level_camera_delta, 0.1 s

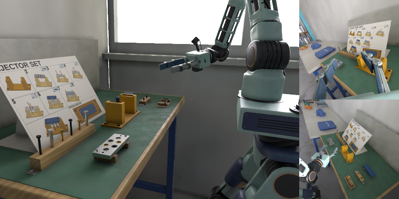R 83 112 920, -85 20 -48, -49 -1 87, 80. Base. Camera 346, 0 26 97, 100 -2 0

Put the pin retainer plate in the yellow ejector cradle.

R465527468506488495498 B500500500
